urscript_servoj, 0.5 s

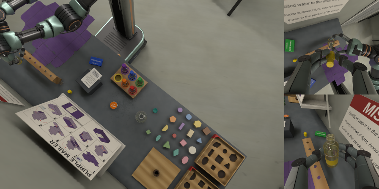R joints 31 -6 77 39 -69 18, 695 -42 222, 53 66 -54, 85 -44 29, 30, tips 0 -24 145, 12 23 146, -12 23 146. L joints 66 -13 54 18 -108 85, 681 23 361, 10 -41 -91, -42 -84 34, 12, tips 0 15 145, 12 -13 146, -12 -16 146. Torso joints 843. Base. Camera 554 746 1303, -13 -10 -99, -63 78 0
servoj([0.5325, -0.0992, 1.3433, 0.6744, -1.2063, 0.3165]) # right
rq_move(194) # right
set_thumb([0.000, -0.024, 0.145]) # right
set_index([0.012, 0.023, 0.146]) # right
set_middle([-0.012, 0.023, 0.146]) # right
servoj([1.1520, -0.2244, 0.9370, 0.3180, -1.8869, 1.4893]) # left
rq_move(230) # left
set_thumb([0.000, 0.015, 0.145]) # left
set_index([0.012, -0.013, 0.146]) # left
set_middle([-0.012, -0.016, 0.146]) # left
set_torso([0.843])
set_base([0.000, 0.000, 0.0000])

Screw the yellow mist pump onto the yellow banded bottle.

servoj([0.5323, -0.0993, 1.3444, 0.6741, -1.2069, 0.3168]) # right
rq_move(223) # right
set_thumb([0.000, 0.003, 0.133]) # right
set_index([0.012, -0.001, 0.136]) # right
set_middle([-0.012, -0.003, 0.135]) # right
rq_move(255) # left
set_thumb([0.000, -0.005, 0.135]) # left
set_index([0.012, 0.002, 0.139]) # left
set_middle([-0.012, 0.002, 0.138]) # left
set_base([0.000, 0.000, -0.0001])
